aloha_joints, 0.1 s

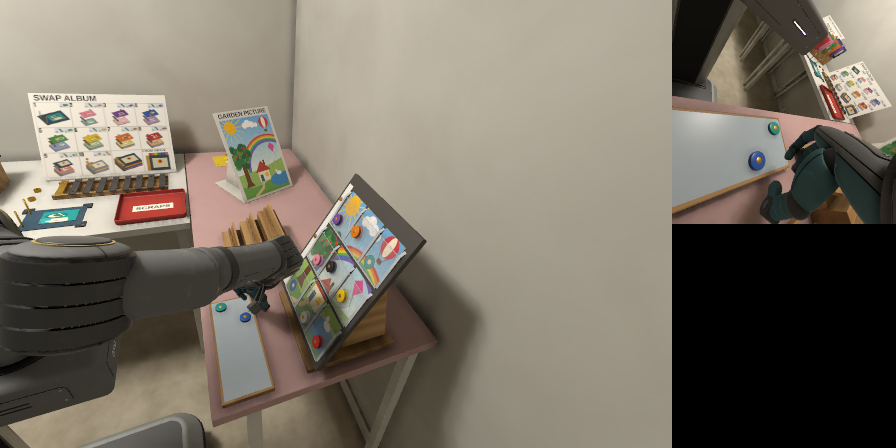R joints 56 72 64 105 -39 56 -107, 415 46 48, 16 1 -99, -56 82 -8, 20, tips 14 17 90, 14 62 92, 6 37 62. Torso joints 580. Base. Camera 333 -450 611, 39 73 -56, 91 -40 11
[0.981, 1.254, 1.113, 1.833, -0.673, 0.977, -1.863, 0.25, 0.014, 0.017, 0.090, 0.014, 0.062, 0.092, 0.006, 0.037, 0.062, 0.580, 0.000, 0.000, 0.000]

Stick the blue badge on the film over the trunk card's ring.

[0.921, 1.318, 1.057, 1.737, -0.631, 1.087, -1.858, 0.25, 0.014, 0.016, 0.090, 0.014, 0.062, 0.092, 0.006, 0.037, 0.062, 0.580, 0.000, 0.000, 0.000]
